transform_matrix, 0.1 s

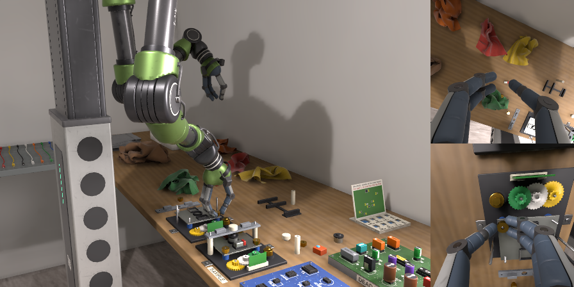R 247 -109 842, -2 0 -100, -100 -2 2, 14, tips 0 -17 144, 12 14 146, -12 14 147. L 467 289 1141, 27 5 -96, 29 -96 3, 20, tips 0 20 146, 12 -18 147, -12 -18 147. Base. Camera -327 -1188 1330, 46 86 -22, 88 -47 -2
right matrix: 0.017 -1.000 -0.016 0.247 -1.000 -0.017 -0.002 -0.109 0.001 0.016 -1.000 0.842; gripper: 0.014; thumb: 0.000 -0.017 0.144; index: 0.012 0.014 0.146; middle: -0.012 0.014 0.147
left matrix: 0.918 0.287 0.273 0.467 0.284 -0.957 0.051 0.289 0.276 0.031 -0.961 1.141; gripper: 0.020; thumb: 0.000 0.020 0.146; index: 0.012 -0.018 0.147; middle: -0.012 -0.018 0.147
base: 0.000 0.000 0.000

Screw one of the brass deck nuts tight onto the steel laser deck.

right matrix: 0.362 -0.932 -0.004 0.247 -0.932 -0.362 0.007 -0.108 -0.008 0.001 -1.000 0.843; gripper: 0.012; thumb: 0.000 -0.016 0.144; index: 0.012 0.013 0.146; middle: -0.012 0.013 0.147
left matrix: 0.918 0.287 0.272 0.467 0.284 -0.957 0.051 0.289 0.275 0.031 -0.961 1.141; thumb: 0.000 0.019 0.146
